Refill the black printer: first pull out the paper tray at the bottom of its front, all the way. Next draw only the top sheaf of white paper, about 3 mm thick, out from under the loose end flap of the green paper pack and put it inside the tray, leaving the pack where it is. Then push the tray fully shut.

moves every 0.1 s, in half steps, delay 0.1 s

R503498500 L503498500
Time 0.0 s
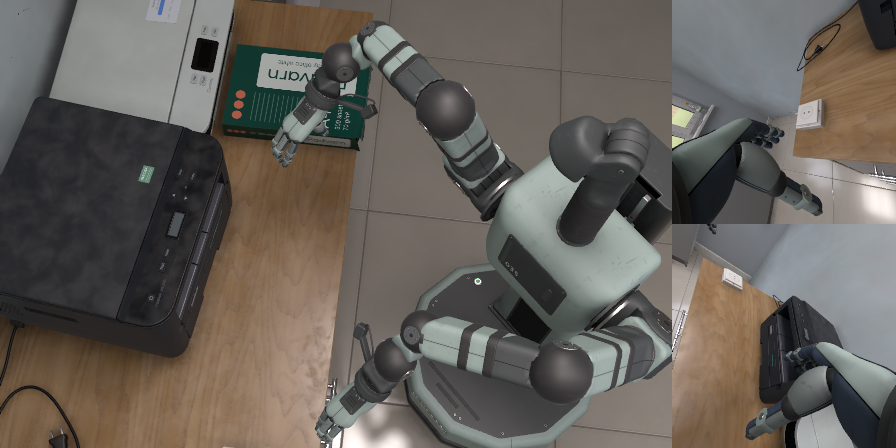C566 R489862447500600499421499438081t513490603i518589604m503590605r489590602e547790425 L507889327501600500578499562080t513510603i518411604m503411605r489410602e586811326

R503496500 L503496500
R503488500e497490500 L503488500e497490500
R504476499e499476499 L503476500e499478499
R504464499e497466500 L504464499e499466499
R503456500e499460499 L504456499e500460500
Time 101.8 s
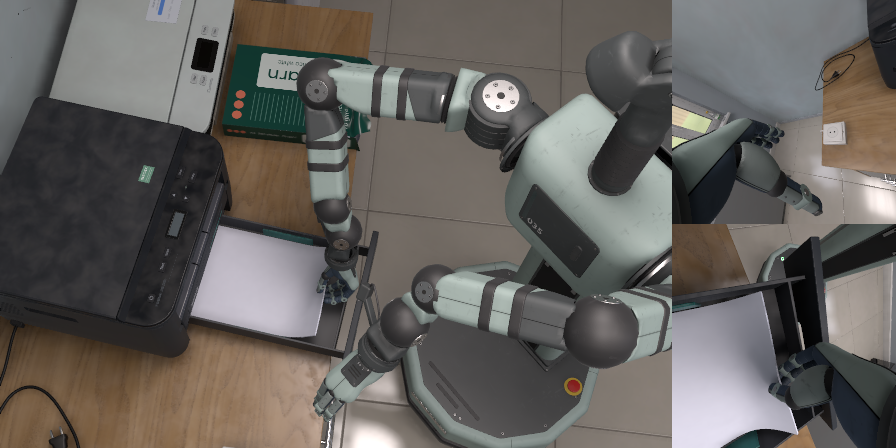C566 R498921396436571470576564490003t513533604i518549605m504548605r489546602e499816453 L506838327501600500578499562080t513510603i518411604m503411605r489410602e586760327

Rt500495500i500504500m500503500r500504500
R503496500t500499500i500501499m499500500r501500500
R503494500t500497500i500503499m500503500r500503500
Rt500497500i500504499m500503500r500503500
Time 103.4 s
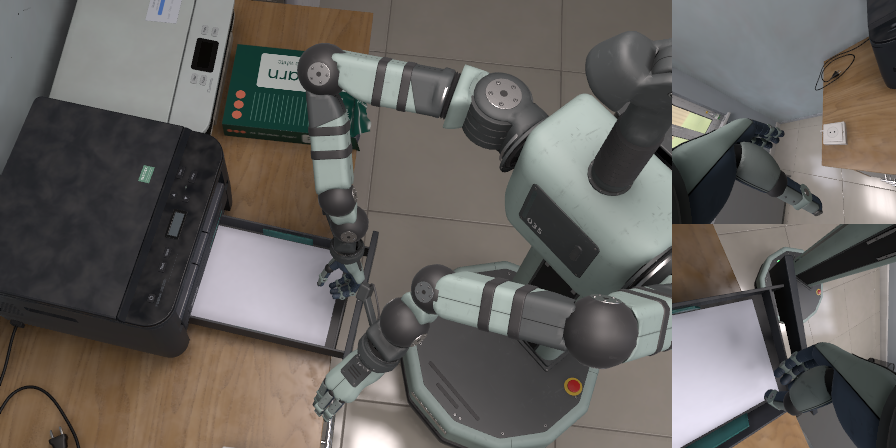C566 R501910395436570469576565491017t512524604i518554605m503554605r490555602e500810457 L506838327501600500578499562080t513510603i518411604m503411605r489410602e586760327

R534484501507470516500t500502500i500498500m500498500r500498500
R540484501510468519500t500501500i500499500m500499500e493502481
R540484501510466519500t500505498i500497499m500498499e492500477
R545488498510466519500t500498500i500501500m500501500e489502463
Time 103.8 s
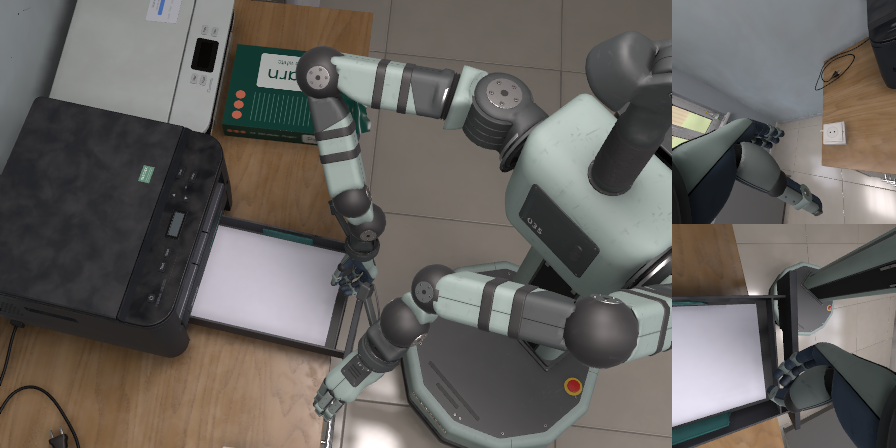C566 R507907395436566460569572509011t513529604i518552605m503552605r490553602e499809454 L506838327501600500578499562080t513510603i518411604m503411605r489410602e586760327

R550496494510466519500t500503499i500498500m500499500
R557504490508466517500t501508498i500496499m500498500
R560510487508468517500t501513496i499492498m500496499
R555522488510472516500t499494502i500502501m500500501
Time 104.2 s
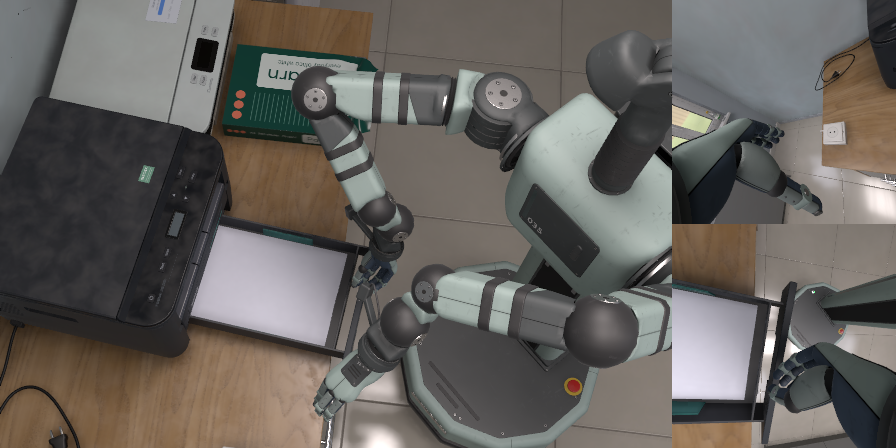C566 R517906394439560448554579529005t513533603i518550605m503551605r490552602e497811443 L506838327501600500578499562080t513510603i518411604m503411605r489410602e586760327

R545532489508476514500t499490503m500502501
R526550495504484507500
R508564500501492504500
R499560504
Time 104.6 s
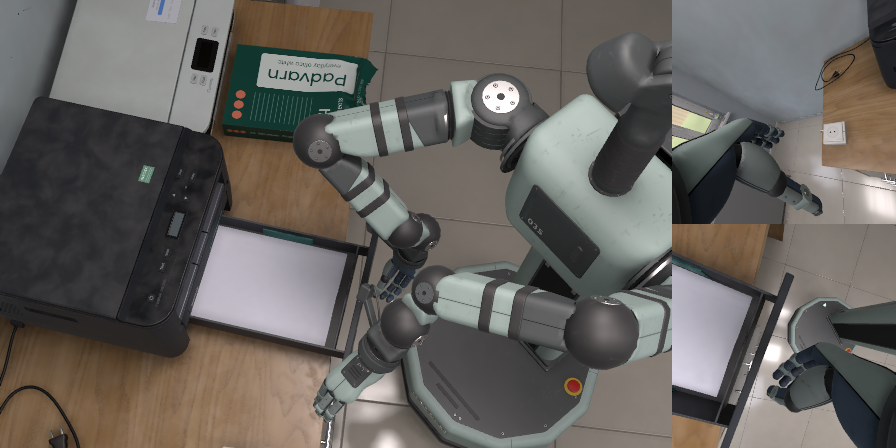C566 R526913391443558441540582541010t513529604i518551605m503551605r490552602e498820428 L507838327501600500578499562080t513510603i518411604m503411605r489410602e586760327

R497544503
R499522501
hold
hold
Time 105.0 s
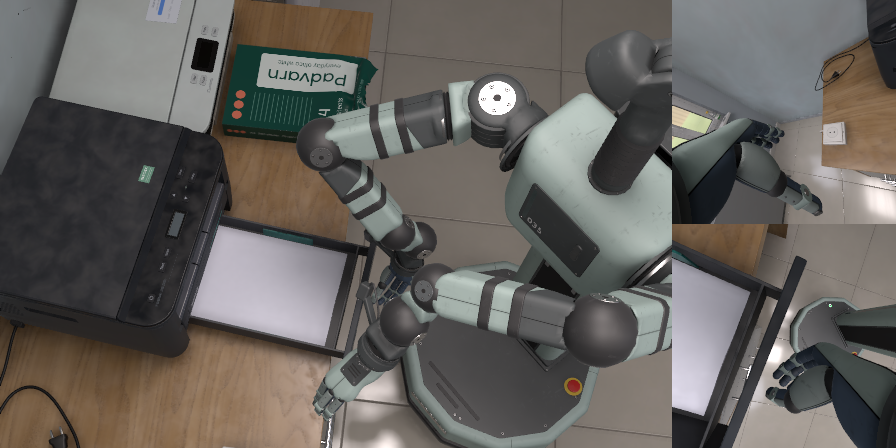C566 R525923392443557441539582542012t513527604i518552605m503552605r490552602e499826430 L506838327501600500579499562080t513510603i518411604m503411605r489410602e586760327

hold
R494500503
R484500504
R473498507
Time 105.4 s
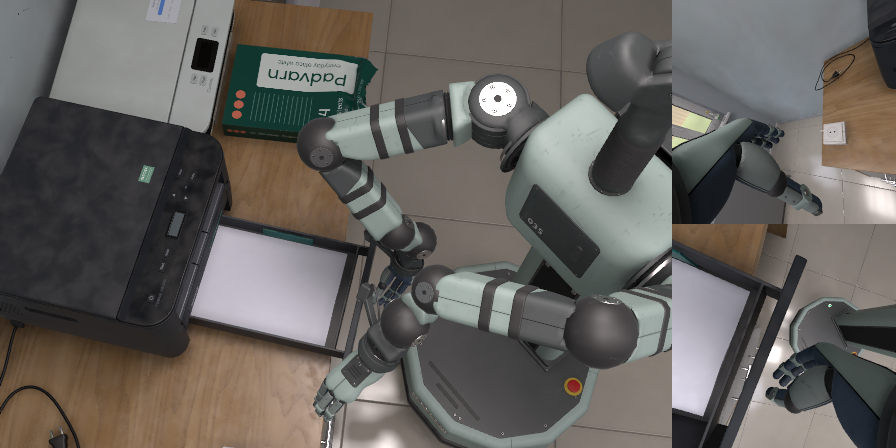C566 R525923392443557441539582542012t513527604i518552605m503552605r490552602e499826430 L506838327501600500578499562080t513510603i518411604m503411605r489410602e586760327

R464498509500502500500
R453498512499506501500
R439500515499510504500
R426500519497518508500t503498501
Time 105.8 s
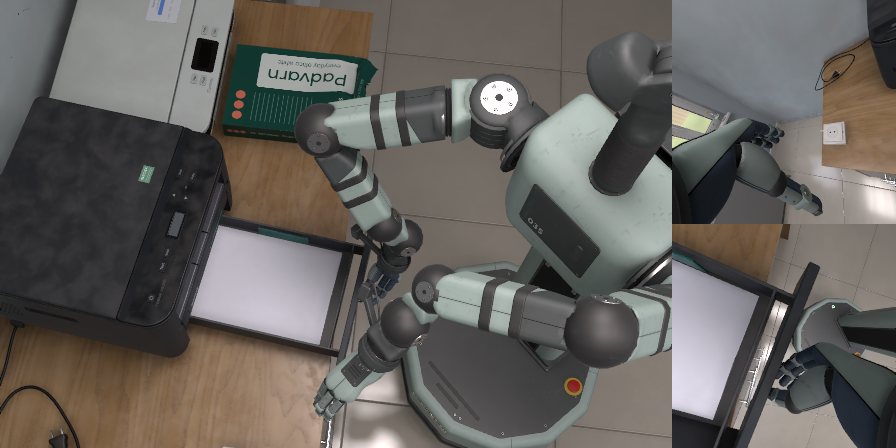C566 R519923394443557441539582541011t510528604i518552605m503552605r490552602e498823436 L507838327501600500578499562080t513510603i518411604m503411605r489410602e586760327

R418500521496526513500
R415500521496528513500t504498501
R413500520496528513500t505498501
R413498520496530513500
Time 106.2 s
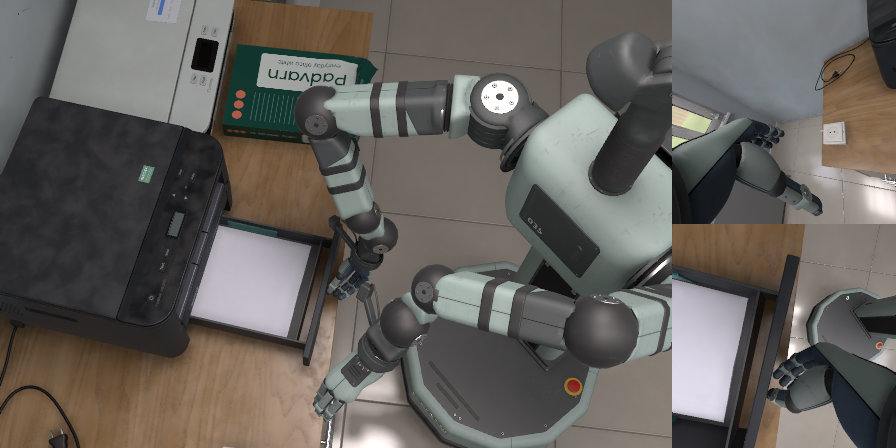C566 R500923398430551450539586532011t510528604i518552605m503552605r490552602e498820443 L506838327501600500578499562080t513510603i518411604m503411605r489410602e586760327

R415498521496530513500t505498501
R415498521496530513500t505498500
R415500521494530514500
R416500520494530514500
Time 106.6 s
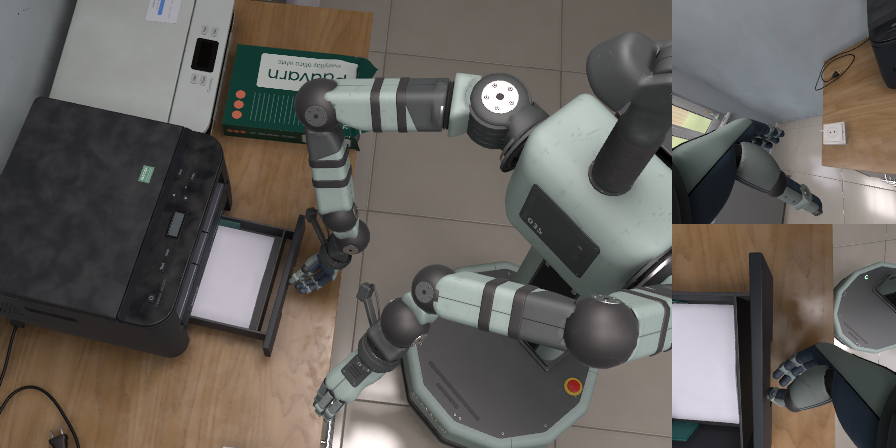C566 R483923402418544463538590522011t512528605i518552605m503552605r490552602e498820446 L506838327501600500578499562080t513510603i518411604m503411605r489410602e586760327

R415500518494532514500
R415500518494534514500t503497501
R416500517495534515500t502497501e504528490
R421498516494530514500e507534499
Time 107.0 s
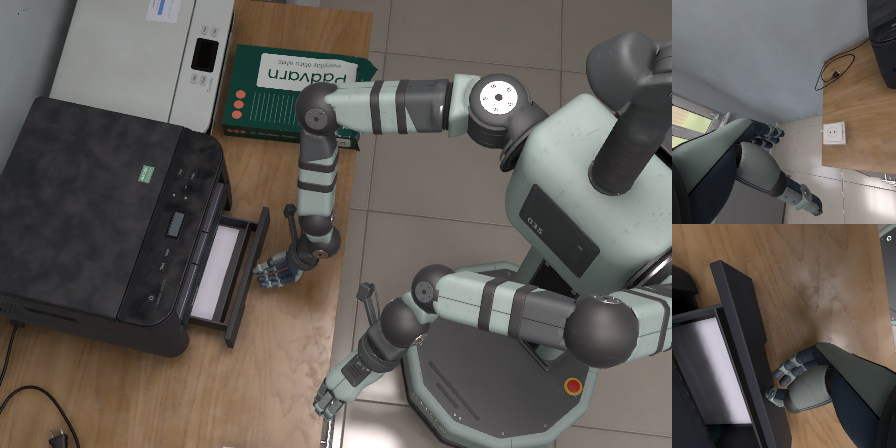C566 R462923407407532484531595508012t514527604i518552605m503552605r490552602e499822445 L506838327501600500578499562080t513510603i518411604m503411605r489410602e586760327

R428498517496526513500e508534500
R443498516497518508500t501497501e506524494
R460498511499510504500e503514492
R470496507t500498500
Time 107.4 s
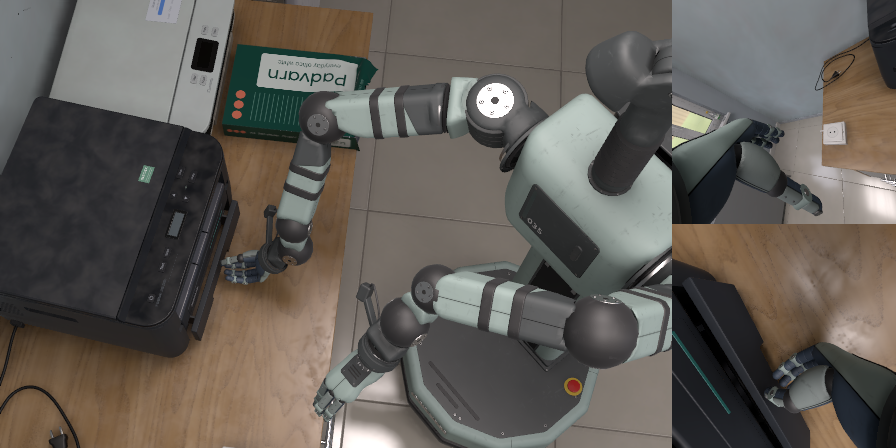C566 R447923411403524502524597500013t514526605i518552605m503552605r490552602e500828444 L506838327501600500578499562080t513510603i518411604m503411605r489410602e586760327

R476496507
R483498503t499499500
R484498504
R484500504t499498501
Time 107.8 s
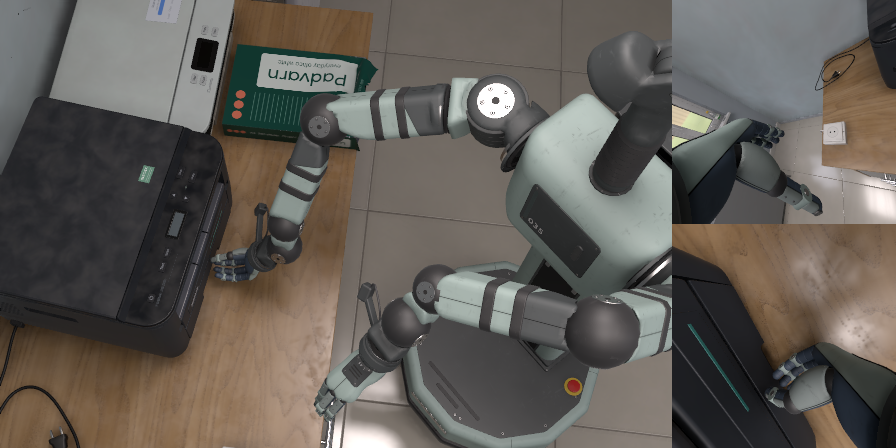C566 R442923412403524503524597499011t514528604i518552605m503552605r490552602e500829444 L507838327500600500578500562080t513510603i518411604m503411605r489410602e586760327

hold
hold
Rt500496502
R487500501t500495502
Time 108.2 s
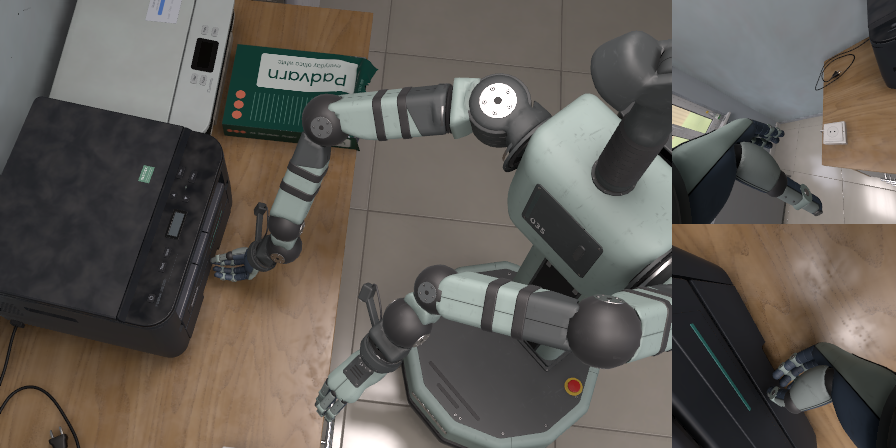C566 R442923412403523503523597499010t512529604i518552605m503552605r490552602e500829443 L507838327501600500578500562080t513510603i518411604m503411605r489410602e585760327

R494498500t501494502
R506496497t501491502i500502500m500502500r500501500
R526490492t501489502r500502500
R545484489499498499500t501491501i500501500m500501500r500501500
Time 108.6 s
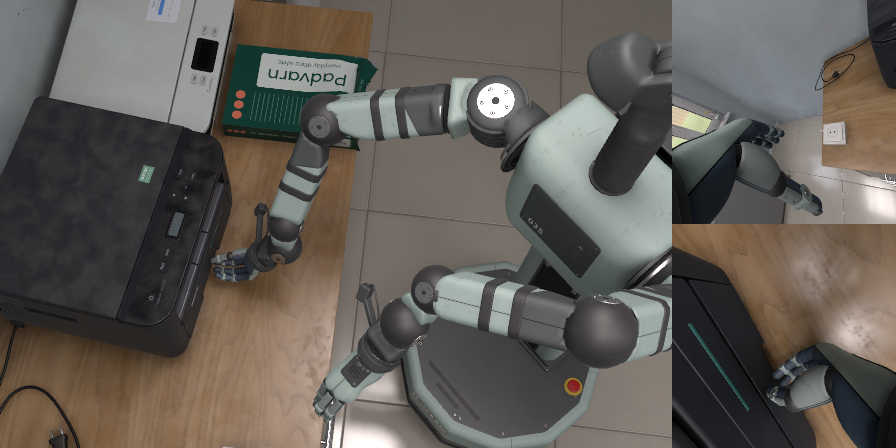C566 R443923412403523503523597499014t513526605i518553605m503553605r490553602e500829444 L506839327501600500578499562080t513510603i518411604m503411605r489410602e585760327

R561474488500492497500i500503500m500503500r500504500
R567464488501486496500t500503499i500501500m500501500r500501500
R568460493502480493500t499501499i500504500m500504500r500504500
R567456494502476490500t499502499i500501500m500501500r500501500
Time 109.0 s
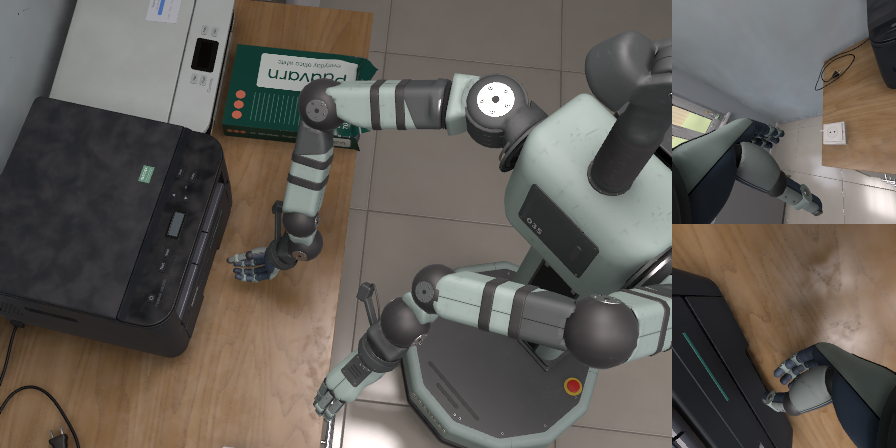C566 R455917409404526496526597501020t513522605i518555605m503555605r490555602e500825449 L507838327501600500579499562080t513510603i518411604m503411605r489410602e586760327

R564454494502476490500t500497500i500504500m500504500r500504500 L500500500
R561456494500478492500t500494500i500507500m500506500r500506500
R551466495500482494500t500490500i500510500m500510500r500510500
R535474496501488496500t500489500i500511500m500511500r500511500
